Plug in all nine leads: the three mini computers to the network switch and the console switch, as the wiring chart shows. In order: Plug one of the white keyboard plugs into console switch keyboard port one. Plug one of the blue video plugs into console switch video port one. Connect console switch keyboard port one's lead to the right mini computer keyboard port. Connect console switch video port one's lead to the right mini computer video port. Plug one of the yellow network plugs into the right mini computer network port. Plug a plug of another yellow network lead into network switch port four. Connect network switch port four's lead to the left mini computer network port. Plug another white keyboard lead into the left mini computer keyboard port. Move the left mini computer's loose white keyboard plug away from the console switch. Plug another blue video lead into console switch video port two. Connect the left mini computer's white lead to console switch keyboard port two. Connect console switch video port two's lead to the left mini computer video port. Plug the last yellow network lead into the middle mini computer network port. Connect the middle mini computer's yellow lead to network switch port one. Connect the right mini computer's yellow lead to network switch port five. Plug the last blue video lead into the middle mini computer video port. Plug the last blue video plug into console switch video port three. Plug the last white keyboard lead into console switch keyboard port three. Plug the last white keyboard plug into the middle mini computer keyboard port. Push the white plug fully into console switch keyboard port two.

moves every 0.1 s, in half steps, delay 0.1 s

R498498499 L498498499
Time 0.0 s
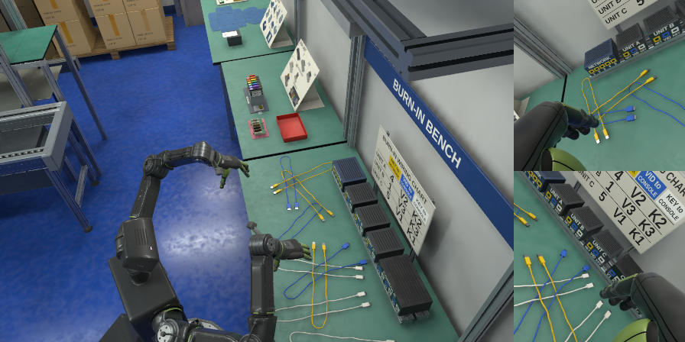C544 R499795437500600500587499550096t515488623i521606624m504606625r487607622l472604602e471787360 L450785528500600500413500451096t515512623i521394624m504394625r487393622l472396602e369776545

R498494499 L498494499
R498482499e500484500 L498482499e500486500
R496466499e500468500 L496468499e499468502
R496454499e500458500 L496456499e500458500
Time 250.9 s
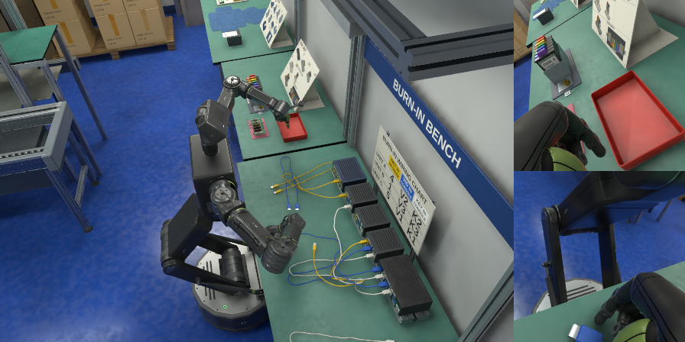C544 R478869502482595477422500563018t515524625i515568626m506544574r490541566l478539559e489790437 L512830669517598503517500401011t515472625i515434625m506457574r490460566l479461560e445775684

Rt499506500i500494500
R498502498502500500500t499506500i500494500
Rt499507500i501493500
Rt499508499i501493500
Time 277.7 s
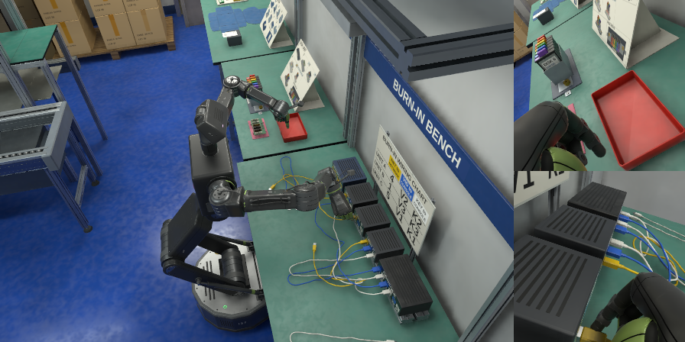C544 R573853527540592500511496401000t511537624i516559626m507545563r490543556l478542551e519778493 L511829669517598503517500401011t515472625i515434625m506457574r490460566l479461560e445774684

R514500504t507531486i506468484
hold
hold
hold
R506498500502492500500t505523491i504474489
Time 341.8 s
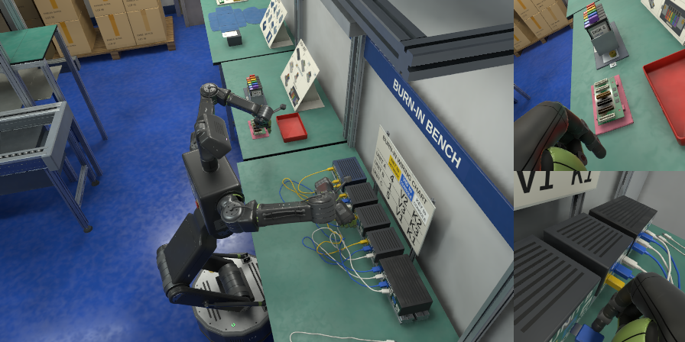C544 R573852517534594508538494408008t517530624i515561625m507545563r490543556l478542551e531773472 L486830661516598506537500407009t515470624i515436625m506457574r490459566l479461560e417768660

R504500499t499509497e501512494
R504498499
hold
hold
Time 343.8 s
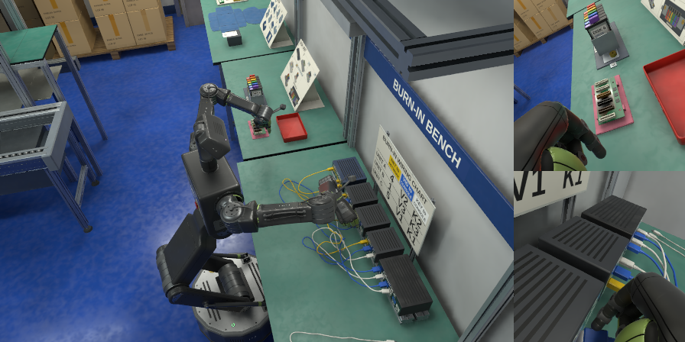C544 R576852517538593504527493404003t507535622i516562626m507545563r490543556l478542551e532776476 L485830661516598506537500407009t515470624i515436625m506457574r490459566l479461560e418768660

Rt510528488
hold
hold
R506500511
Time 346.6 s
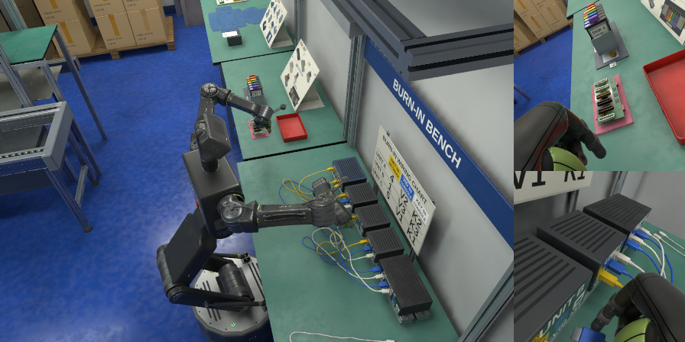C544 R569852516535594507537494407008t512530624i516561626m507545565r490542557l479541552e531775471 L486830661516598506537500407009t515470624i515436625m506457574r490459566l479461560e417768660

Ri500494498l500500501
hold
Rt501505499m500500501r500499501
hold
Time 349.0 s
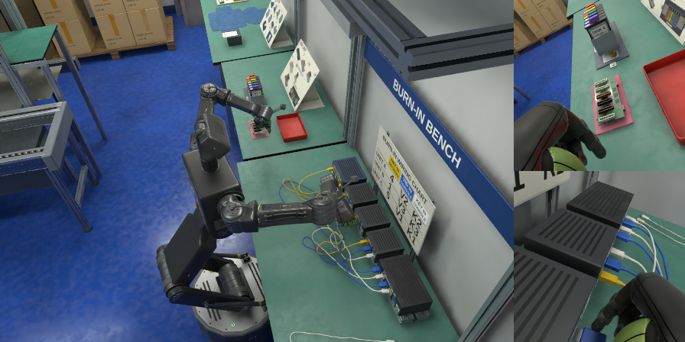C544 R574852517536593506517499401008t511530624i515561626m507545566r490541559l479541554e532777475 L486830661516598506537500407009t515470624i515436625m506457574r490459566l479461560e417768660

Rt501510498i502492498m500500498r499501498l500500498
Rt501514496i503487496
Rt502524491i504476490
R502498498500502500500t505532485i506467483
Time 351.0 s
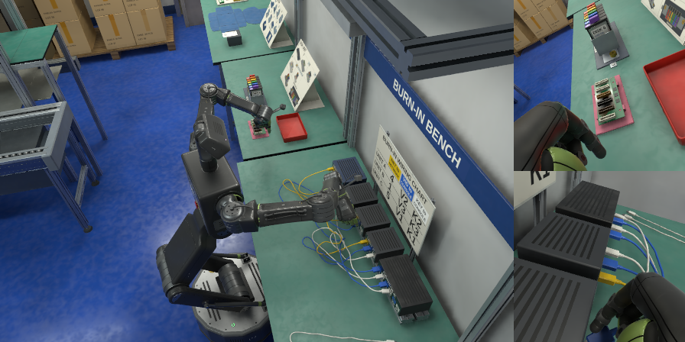C544 R576852518539592501505499400000t498539619i517559625m507546562r490543556l478542551e532779479 L485830661516598506537500407009t515470624i515436625m506457574r490459566l479461560e418768660

R509502504t527528487i506467482
R509502504500504498500t527529486
R511502506500506498500
R513502507502506498500t528529486
R513502505
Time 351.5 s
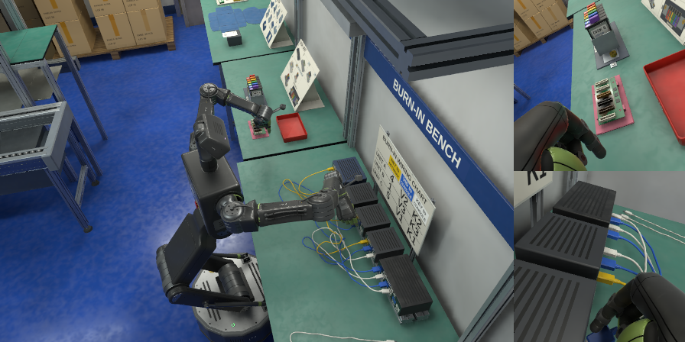C544 R576851518539592499502498400000t498540619i517559626m507546562r490543556l478542551e532779480 L485830661516598506537500407009t515470624i515436625m506457574r490459566l479461560e418768660

R515502505502502498500t519526489i506465480
hold
hold
hold
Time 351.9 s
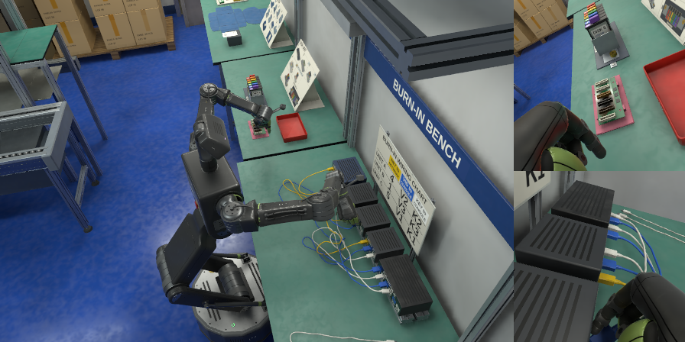C544 R578851518539592499500499400000t494543617i518556624m507546562r490543556l478542551e532779481 L485830661516598506537500407009t515470624i515436625m506457574r490459566l479461560e418768660

Rt523525490i505467481
R507504508
hold
R507504508502500498500t524527489i506465479
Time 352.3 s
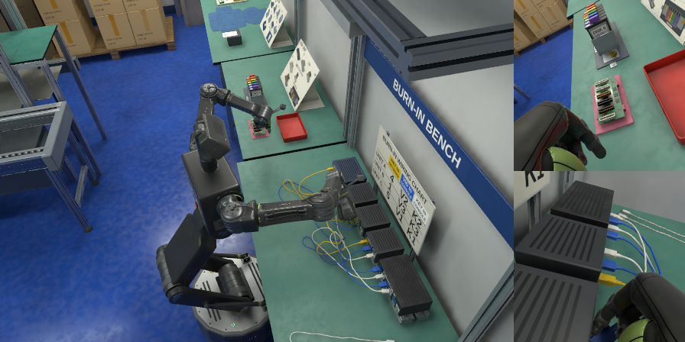C544 R578851518539592499499499400000t494543617i518555624m507546562r490543556l478542551e532779481 L485830661516598506537500407009t515470624i515436625m506457574r490459566l479461560e418768660

R506504509502502498500
R508504510502504498500
R510504510502504500500t524528488i506464478
R512504511502502500500
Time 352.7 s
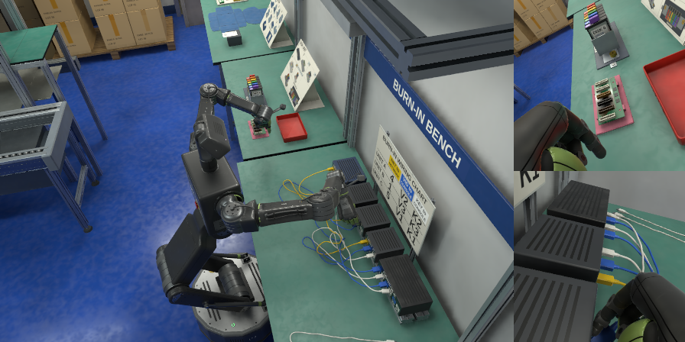C544 R577852518538592497496499400000t506555614i519542619m507546562r490543556l478542551e532780482 L485830661516598506537500407009t515470624i515436625m506457574r490459566l479461560e418768660

R519500508t513514493i505479486
R521498509503500497500t510512494
hold
Rt510513493i505480486
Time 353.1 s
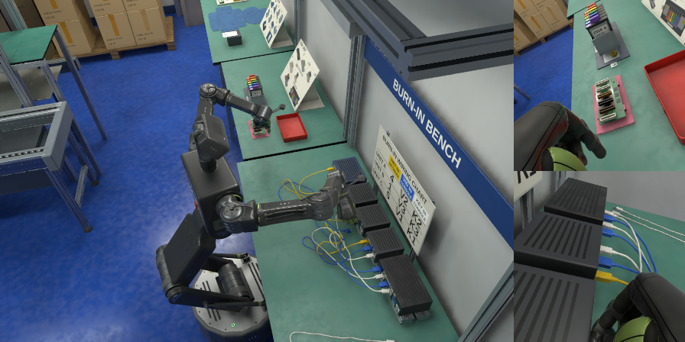C544 R577852518538592497495499400000t509557615i519540619m507547562r490543556l478542551e532781483 L485829661517598506537500407009t515470624i515436625m506457574r490459566l479461560e417768660

hold
R504502501500500500500
hold
R506502501t509513493
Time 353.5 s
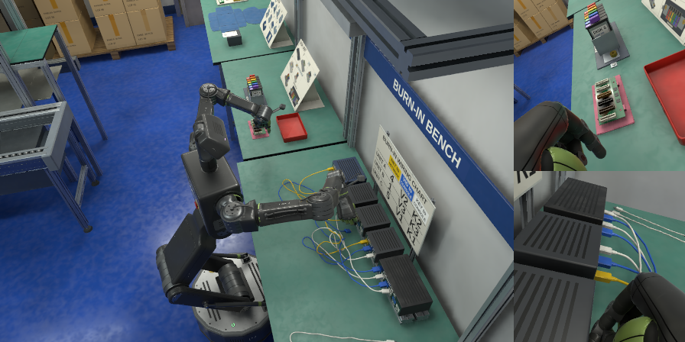C544 R577852518537593496495498400000t509557615i520536617m507546562r490543556l478542551e532780483 L485830661516598506538500407009t515470624i515436625m506457574r490459566l479461560e417768660

R508500502i505485487
Rt508513494
Rt507509497i504490491m500499499r500501499l500500499
R506498501500498500500t506501502i503497496m500500498r500501498l500501498
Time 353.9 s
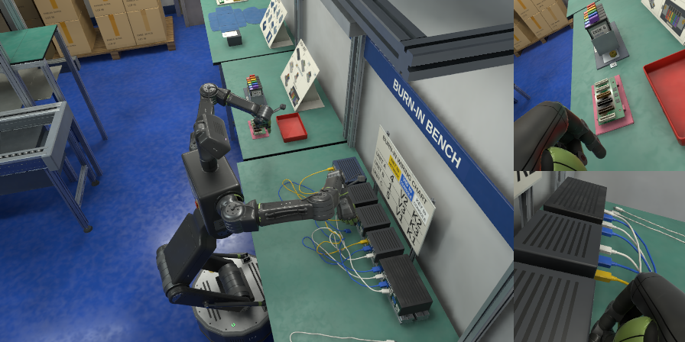C544 R577853518537593496495498400000t509557616i520536616m507547562r490543555l478542550e532781483 L485830661516598506537500407009t515470624i515436625m506457574r490459566l479461560e418768660

R500498500502494500500t505494506i502504501m500501498r500501498
R495498497502490498500t504487508i501510504m500501498r500501498l500501498
R487496495502488500500t503483508i500514505m500499499r500501500l500500501
R481496492500486500500i500513505m500497502r500499502l501498503
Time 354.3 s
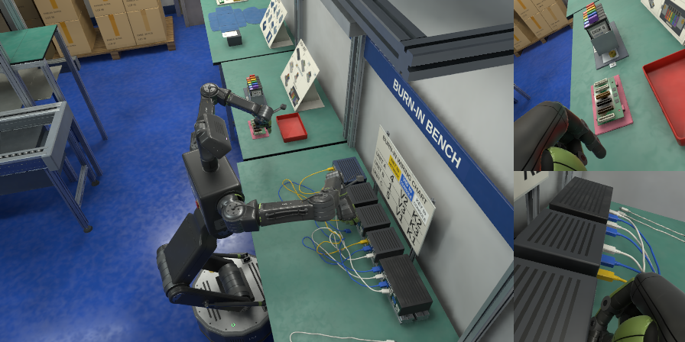C544 R576853518538593499500499400000t510551621i521541618m507547561r490544554l477543548e532780481 L486830662516599506537500407009t515470624i515436625m506457574r490459566l479461560e418768660

R479496491500484500500t502492504i499515505m499496513r500496512l502496511
R479498491502486500500t503497502i499513503
R483498494502488502500t502502500i498510502r500498509
R489498496500490502500i498507501
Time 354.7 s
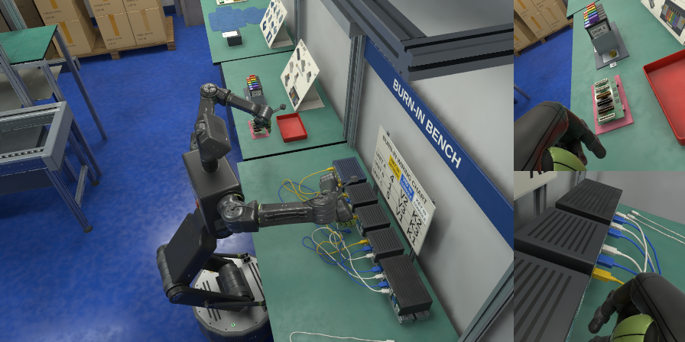C544 R572852517537593504512500401000t512540626i519560623m506543573r490540565l479539559e532778475 L486830661516598506537500407009t515470624i515436625m506457574r490459566l479461560e417768660

R493498496500494500500t501502500i497506501
Rt501501500m500500501
Rt502512496i500497499m501500500r500500499
Rt503525489i502484494m500500497r500500497l500500497
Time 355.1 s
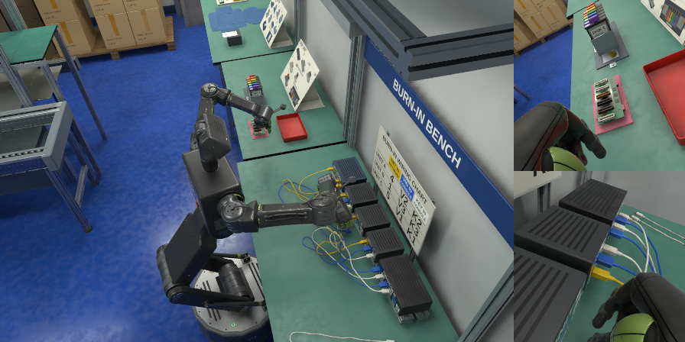C544 R571852517537593505515499401000t514544625i517564624m506544574r490540566l479539559e532777474 L486830661516598506537500407009t515470624i515436625m506457574r490459566l479461560e417768660

Rt502513494i501492497l501500497
Rt500497501i499504501m500500497r500500497
Rt500494501i499505501l500500499
Rt500486503i499507502m500500501r500500501l500500501
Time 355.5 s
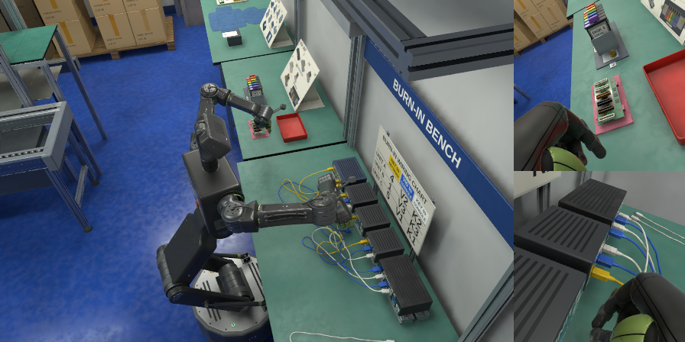C544 R571852517537593505515499401000t514549623i517564623m506544571r490540563l479539556e532777474 L486830661516598506537500407009t515470624i515436625m506457574r490459566l479461560e417768660

Rt500477502i499507501m500500502r500500502l500500502
Rt500477501i499505501l500500502
Rm500500502r500500502l500500502
Rt501494499i499500501m500500502
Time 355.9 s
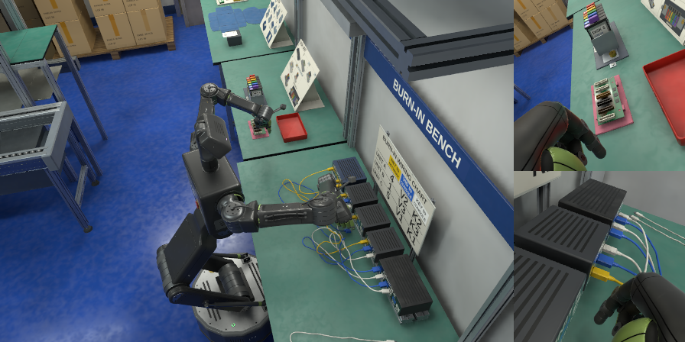C544 R571852517537593505515499401017t514525625i516571625m506544573r490540565l479539559e532777474 L486830661516598506537500407009t515470624i515436625m506457574r490459566l479461560e417768660

hold
hold
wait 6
R498492498
R497482497
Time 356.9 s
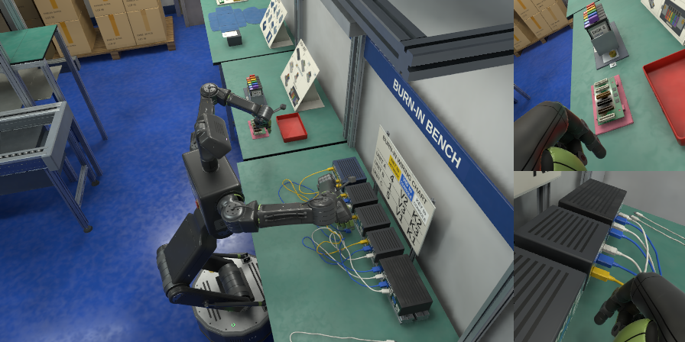C544 R571852517537593505515499401018t515524624i515570625m506544574r490540566l479539559e532777474 L486830661516598506537500407009t515470624i515436625m506457574r490459566l479461560e417768660

R492468498
R488460497
R479458502499504504500
R466462505501510506500
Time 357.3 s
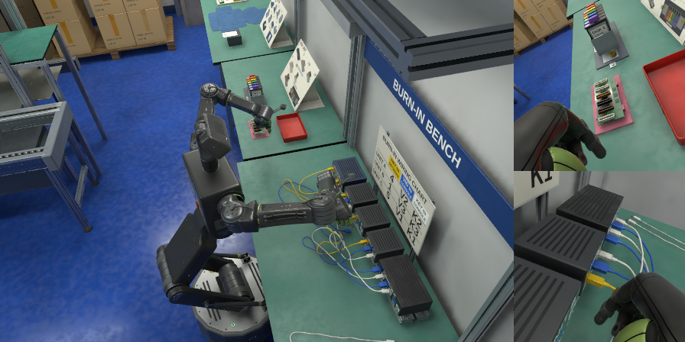C544 R570846517537593505515499401018t515524624i515570625m506544574r490540566l479539559e531774473 L486830661516598506537500407009t515470624i515436625m506457574r490459566l479461560e417768660

R451478510500516508500e498482518
R441494516499522512500e499482535
R439502516499524514500e498482538
R444502515499522512500e496480536
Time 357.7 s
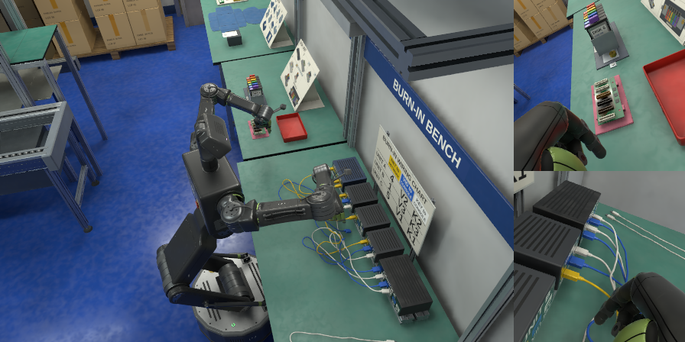C544 R560842519531595501504500400018t515524624i515570625m506544574r490540566l479539559e531770476 L486830661516598506537500407009t515470624i515436625m506457574r490459566l479461560e417768660

R457502509500516508500e497486526
R472500504501510506500
R486500499501506504500
hold
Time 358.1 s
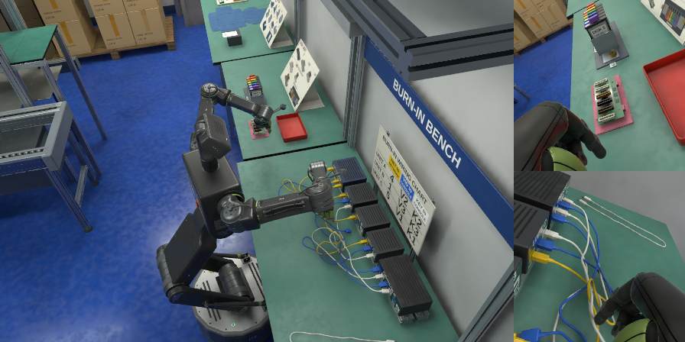C544 R550842522525597497491500400018t515524624i515570625m506544574r490540566l479539559e530767481 L486830661516598506537500407009t515470624i515436625m506457574r490459566l479461560e417768660

hold
hold
Rt500506500i500495500
hold
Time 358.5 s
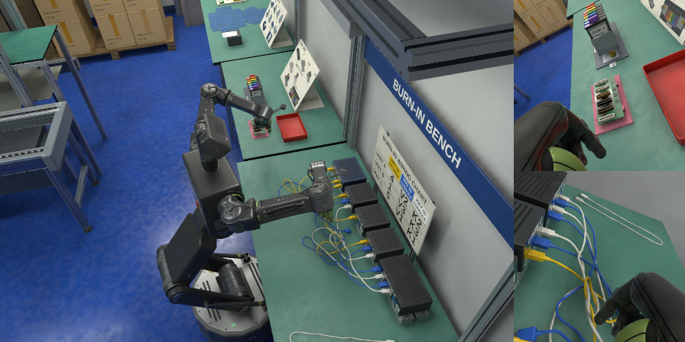C544 R550843522524597497490500401017t515525624i515570625m506544574r490540566l479539559e530767481 L486830661516598506537500407009t515470624i515436625m506457574r490459566l479461560e417768660

Ri500495500
Rt500504500i500495500
Rt501509498i501490498m500500499r500501499l500500499
Rt500502500i500497500m500500501r500501500l500500501
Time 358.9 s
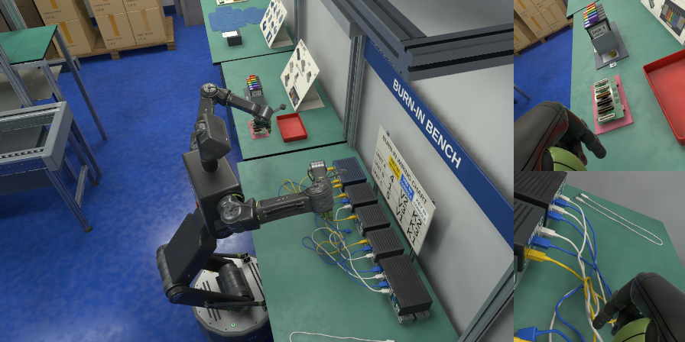C544 R550843522524597497490500400006t515532624i516562625m506544574r490540566l479539559e530767481 L486830661516598506537500407009t515470624i515436625m506457574r490459566l479461560e417768660

Rt501512496i502487496m500500499r500501499l500500499
Rt499497501i499502501m500500501r500500501l500500501
R501502496500504500500i499504501
R505510495501514504500
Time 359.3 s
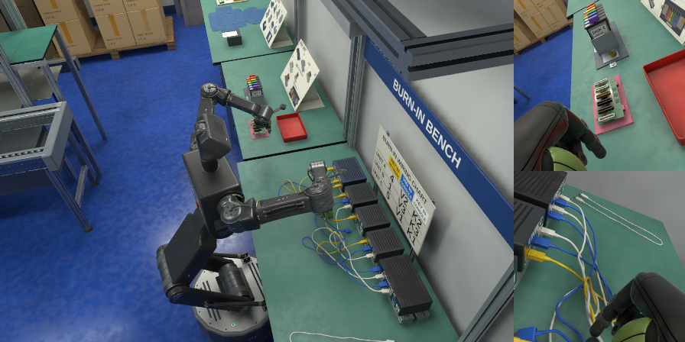C544 R550843522524597497489500401002t515535624i516559625m506544574r490540566l479539560e530768482 L486830661516598506537500407009t515470624i515436625m506457574r490459566l479461560e417768660

R512522492502530509500
R519536486504548511500i500501500
R519544486504548511500
R513540488505536507500
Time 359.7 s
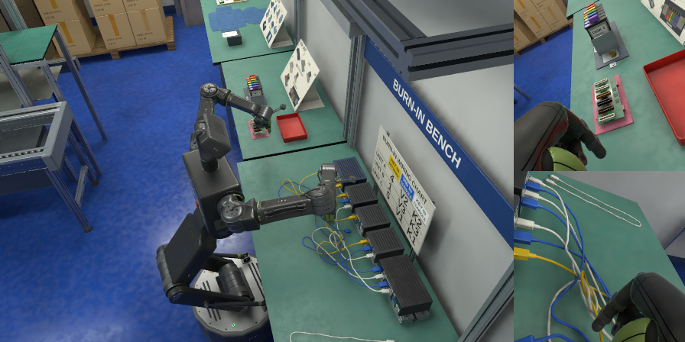C544 R553850519514599493460500408006t515532624i515561625m506544575r490540566l479539560e532775483 L486830661516598506537500407009t515470624i515436625m506457574r490459566l479461560e417768660

R506534491503520503500
R501528494
R498524498
R500522498500500500500
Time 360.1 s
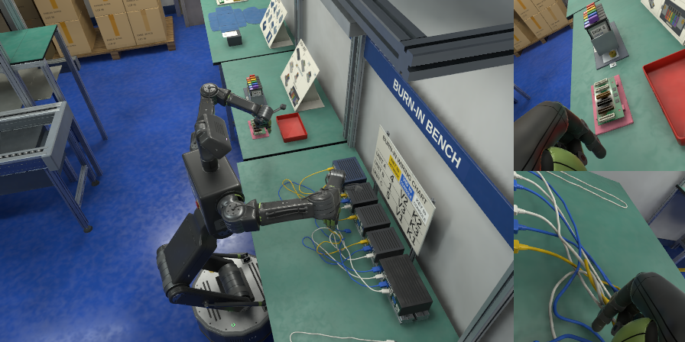C544 R554857519512599494452500412006t515532624i516561625m506544575r490540566l479539560e532780483 L486830661516598506537500407009t515470624i515436625m506457574r490459566l479461560e417768660

R500520498
R498514498
R498506498
hold
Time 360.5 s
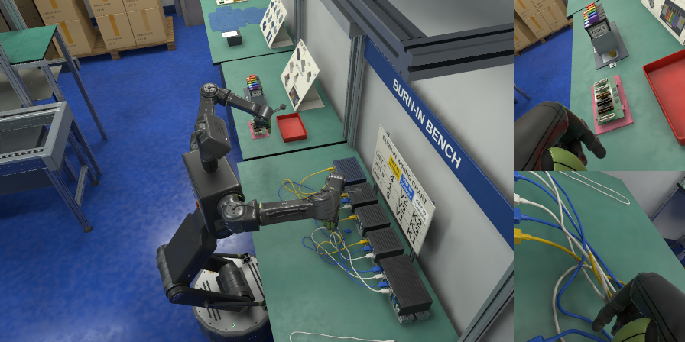C544 R554861519512599493452500412006t515532624i516561625m506544575r490540566l479539560e532782484 L486830661516598506537500407009t515470624i515436625m506457574r490459566l479461560e417768660

hold
Rt500505500i500496500
hold
Rt500505500i500495500
Rt500505500i500495500
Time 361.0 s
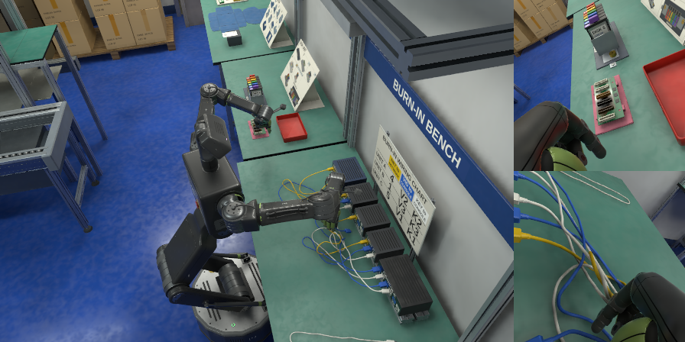C544 R554861519512599493452500412000t515536624i516558625m506544575r490540566l479539560e532782484 L486830661516598506537500407009t515470624i515436625m506457574r490459566l479461560e417768660

Rt500505500i500495500
Rt500505500i501495500
Rt500506500i501494499
Rt500508499i501493498
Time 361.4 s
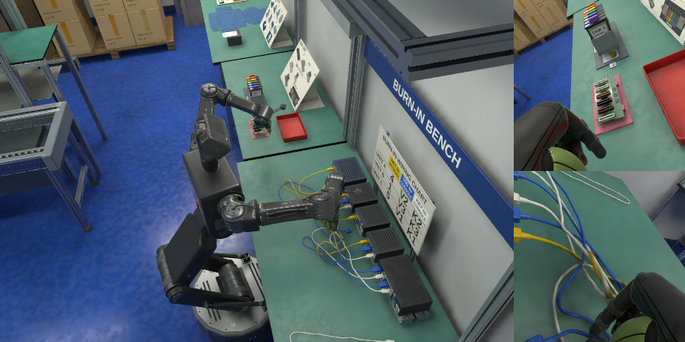C544 R554861519512599493452500412000t515538625i516555626m506544575r490540566l479539560e532782484 L486830661516598506537500407009t515470624i515436625m506457574r490459566l479461560e417768660

Ri501493498
Rt500506498i501493498m500500499l500500499
Rt501511496i502488496m500500497r500500498l500500498
Rt502516494i503483494r500500497l501500497
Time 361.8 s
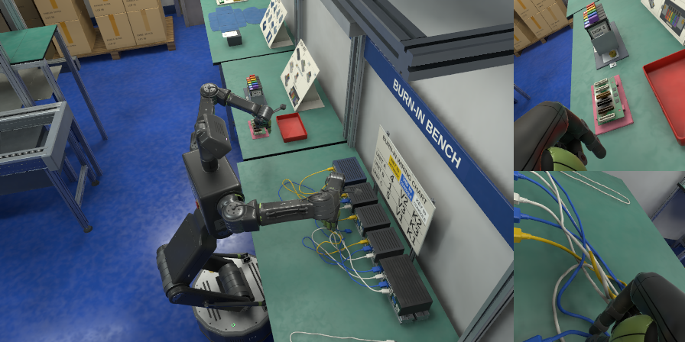C544 R554861519512599493452500412000t515540626i516555626m506544574r490540566l479539560e532782484 L486830661516598506537500407009t515470624i515436625m506457574r490459566l479461560e417768660

Ri503483494m500500497
Rt501516494m500500497r500500497l501501497
Rm500500497r500500497
Rm500500497l500500498
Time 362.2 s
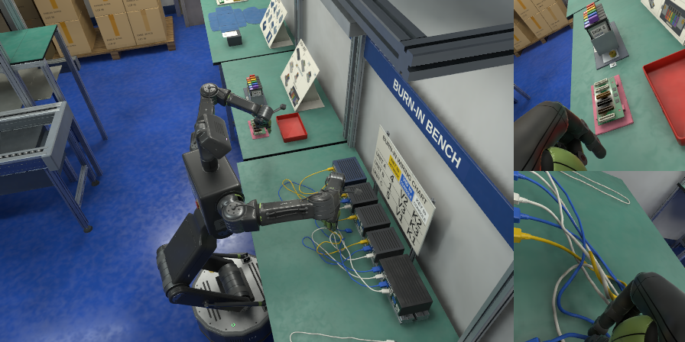C544 R554861519512599493452500412000t516540625i517552626m506544571r490540563l479539557e532782484 L486830661516598506537500407009t515470624i515436625m506457574r490459566l479461560e417768660

Rm500500497r500500497l500500498
Rm500500497l500500498
Rm500500497r500500497l500501498
Rm500500497l500501498
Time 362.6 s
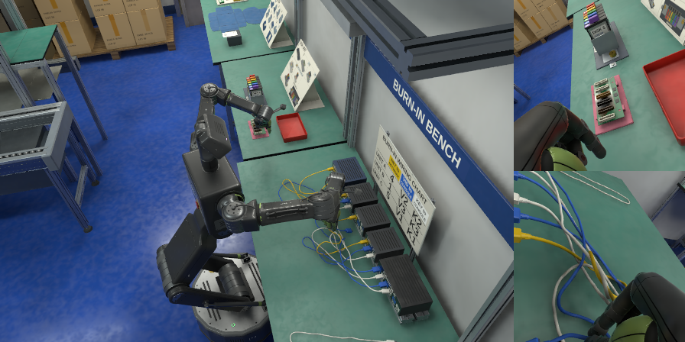C544 R554861519512599493452500412000t516540625i517551626m506544567r491540559l479540554e532782484 L486830661516598506537500407009t515470624i515436625m506457574r490459566l479461560e417768660

Rm500500497r499501498
Rm500501498l500501498
hold
Rr500501499
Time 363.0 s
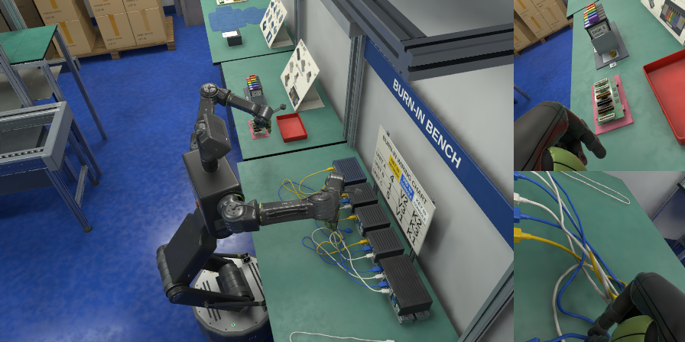C544 R554861519512599493452500412000t516540625i517551626m506545563r490541557l478542551e532782484 L486830661516598506537500407009t515470624i515436625m506457574r490459566l479461560e417768660

Rr500502499
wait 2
Rt501515495i502488496l500500501
Rt500505497i500497498m500499505r500499502l501498502
Rt500495499i499507500m500500506r500498507l501498505
Rt499492499i498512500m500498508r500498505l501498507
Rt500493499i499513499m500499507l500499506
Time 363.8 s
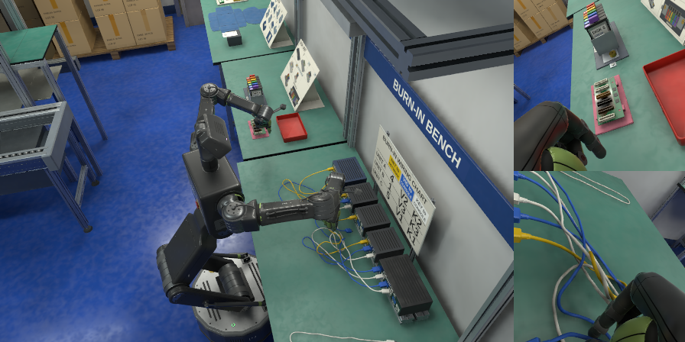C544 R554861519512599493452500412000t515535625i516556626m506544569r490541561l479539555e532782484 L486830661516598506537500407009t515470624i515436625m506457574r490459566l479461560e417768660

Ri499508499m500500505r500500502
Rt500496500i500502500m500500502r500500502l500500502
Rm500500501r500500502
Rr500500502
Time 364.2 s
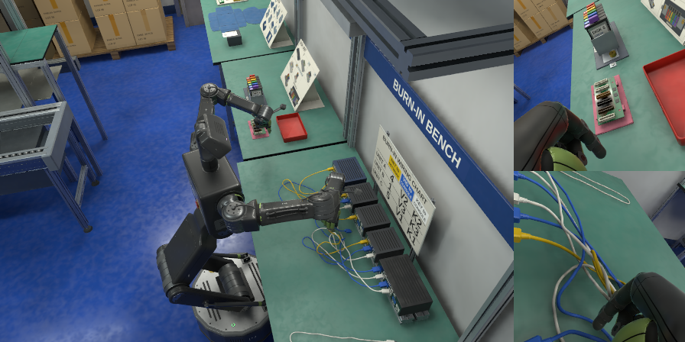C544 R554861519512599493452500412008t515530624i516563625m507543574r490541564l479539559e532782484 L486830661516598506537500407009t515470624i515436625m506457574r490459566l479461560e417768660

Rr500500502
Rr500500502
Rt501500500
R498500498
R498504498t501501500
R499508496t500501500
